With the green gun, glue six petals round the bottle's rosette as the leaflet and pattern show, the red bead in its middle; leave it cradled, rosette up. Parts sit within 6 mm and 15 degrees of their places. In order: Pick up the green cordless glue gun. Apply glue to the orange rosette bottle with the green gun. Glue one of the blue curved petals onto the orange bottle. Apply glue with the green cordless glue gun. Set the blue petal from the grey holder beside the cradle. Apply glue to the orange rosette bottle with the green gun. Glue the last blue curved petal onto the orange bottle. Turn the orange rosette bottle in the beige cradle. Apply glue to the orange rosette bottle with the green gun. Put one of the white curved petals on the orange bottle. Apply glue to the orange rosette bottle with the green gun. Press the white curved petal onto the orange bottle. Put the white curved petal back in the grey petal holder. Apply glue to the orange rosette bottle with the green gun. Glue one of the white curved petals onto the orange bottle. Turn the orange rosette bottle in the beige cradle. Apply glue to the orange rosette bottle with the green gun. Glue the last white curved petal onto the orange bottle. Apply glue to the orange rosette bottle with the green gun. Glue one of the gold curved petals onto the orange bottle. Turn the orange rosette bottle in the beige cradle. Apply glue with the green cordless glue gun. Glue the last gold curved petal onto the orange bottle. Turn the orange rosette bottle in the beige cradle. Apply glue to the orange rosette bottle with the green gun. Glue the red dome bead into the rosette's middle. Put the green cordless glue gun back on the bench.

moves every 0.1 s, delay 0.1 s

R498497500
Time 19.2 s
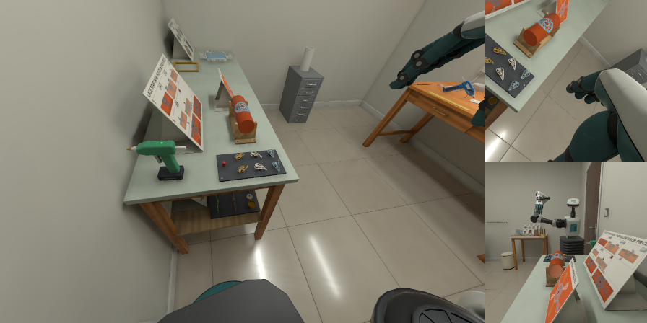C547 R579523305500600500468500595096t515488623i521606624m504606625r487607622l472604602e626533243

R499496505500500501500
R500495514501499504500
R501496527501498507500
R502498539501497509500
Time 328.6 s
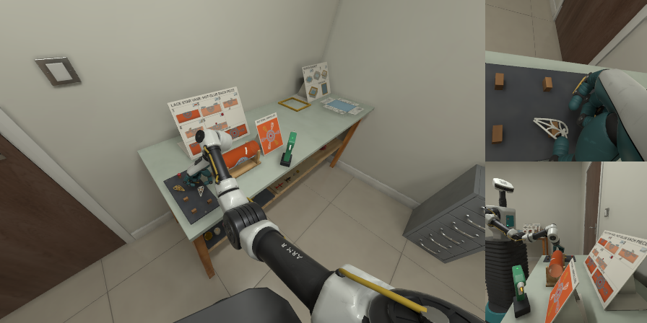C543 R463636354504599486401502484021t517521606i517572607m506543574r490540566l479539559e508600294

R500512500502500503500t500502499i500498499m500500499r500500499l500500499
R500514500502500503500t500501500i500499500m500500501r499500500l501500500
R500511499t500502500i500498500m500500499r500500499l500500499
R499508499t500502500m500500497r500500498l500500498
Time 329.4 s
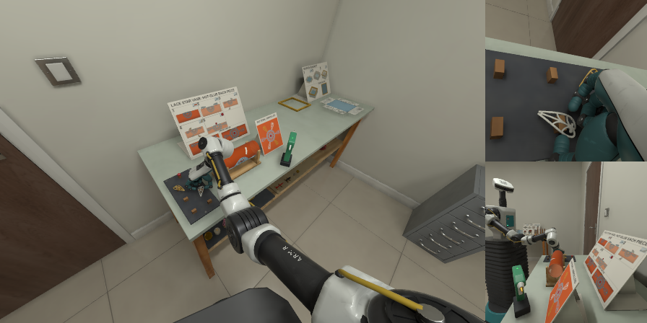C543 R462643355500599489401498484017t517524606i517570608m506543573r490540565l479539559e509603293

Rt501504500i501496500m500500501r500500501l500500501
Ri501495500
Ri501496500
Rt500502500i500495500
Rt500499500i500499500
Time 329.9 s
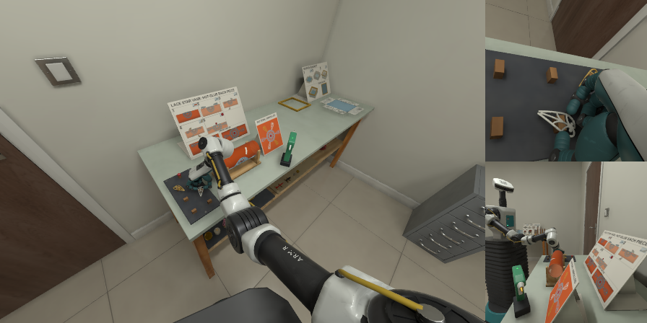C543 R462643355500599489401498484012t518528606i518565608m506543574r490540566l478539560e509603293

Rt500500499i500498499m500500498r500500498l501500498
Rt500502499i501497498m500500497r500500497
Rm500500497l501500497
Ri500497499m500500497r500500497
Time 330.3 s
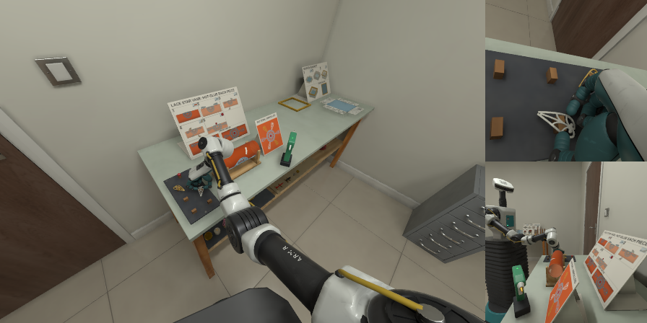C543 R462643355500599489401498484012t518527606i518564608m506543572r490540565l479539558e509603293

Rm500500497l500500498
Rr500501498l500501498
hold
hold
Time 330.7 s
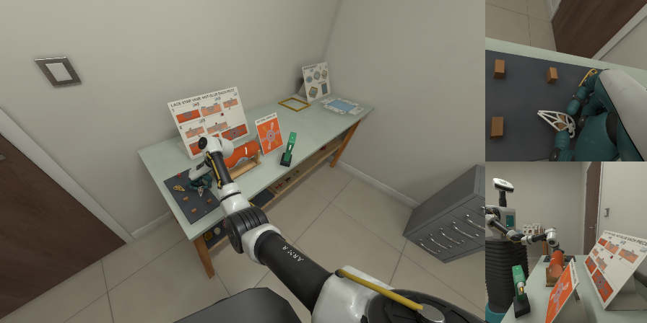C543 R462643355500599489401498484011t518528606i517565608m506543569r490541562l479540555e509603293

hold
R500495499
R500488499
R502472504502502502500
R506457509504504505500
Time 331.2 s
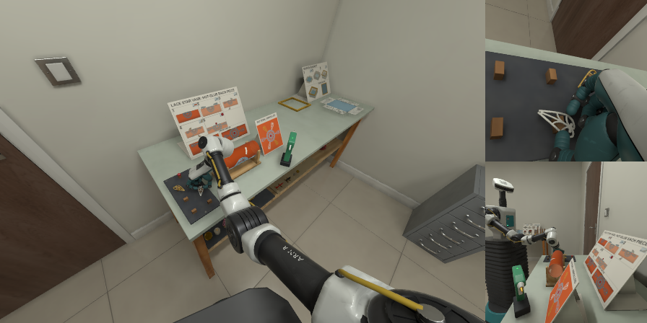C543 R463641355500599489401498484011t518528606i517565608m507543569r490541561l479540555e509603293

R515443515505507510500
R525439519504507513500
R540445524504506514500
R551458529504503512500
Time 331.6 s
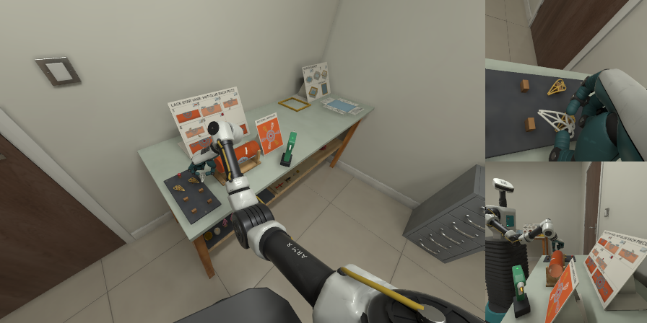C543 R468622361488599495401488491011t518528606i517565608m507543569r490541561l479540555e515603297

R560476535508499508500
R564489541513496506500
R564498544519496507500
R560501544522496508500
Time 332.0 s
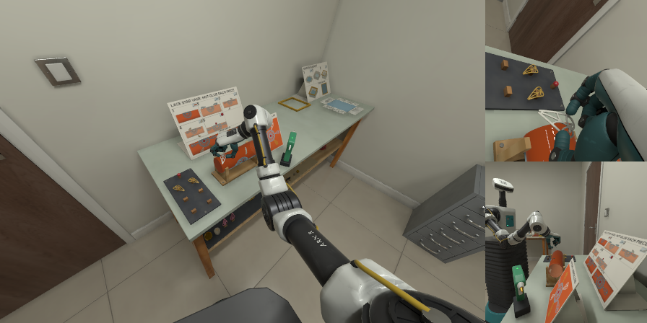C543 R490611375476597506403477489011t518528606i517565608m507543569r490541561l479540555e536599306

R551506539521498508500
R538509530516499506500
R522511518510500504500
R509509508
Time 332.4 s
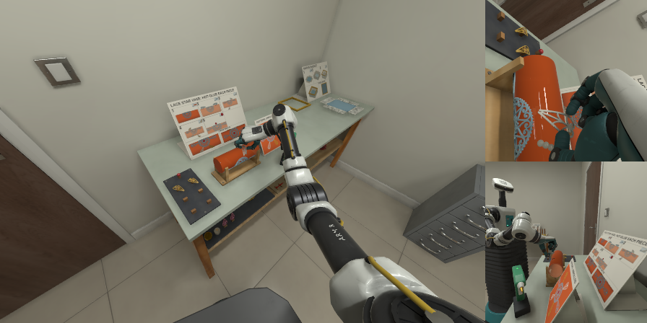C543 R510613391466589530407471478011t518528606i517565608m507543569r490541561l479540555e551594309

R501505501502500500500
hold
hold
R499499499503501500500
